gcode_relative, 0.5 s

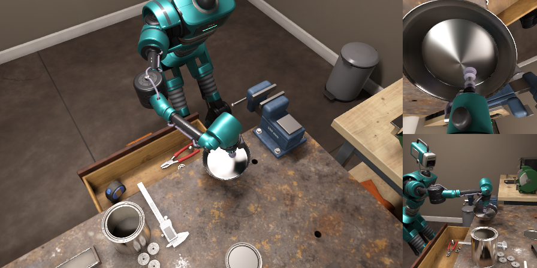R 579 -222 62, -4 24 -97, -95 29 12, 0. Camera 961 -589 896, -49 32 -81, 55 84 0

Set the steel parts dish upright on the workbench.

G91 G1 X46.6 Y-7.2 Z-36.1 A-12.1 B-2.0 C0.3 S0.0
